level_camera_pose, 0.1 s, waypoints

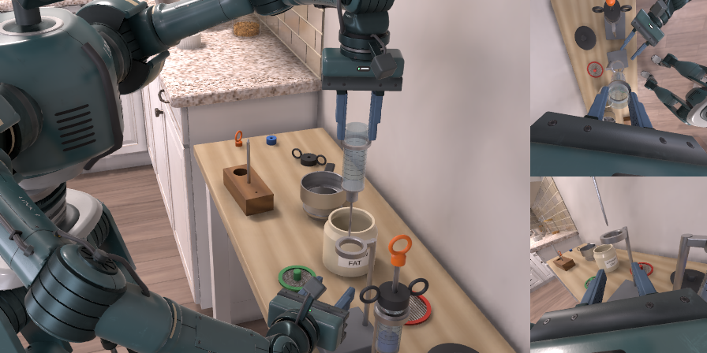R 107 683 803, 48 15 87, 88 0 -48, 46. L 135 426 863, 0 100 0, -100 0 5, 35. Base. Camera 847, 0 51 86, 100 0 0
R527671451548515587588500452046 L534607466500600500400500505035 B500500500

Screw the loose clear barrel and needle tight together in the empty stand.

R533671462548515586587500451046 L535620465500600499400500493025
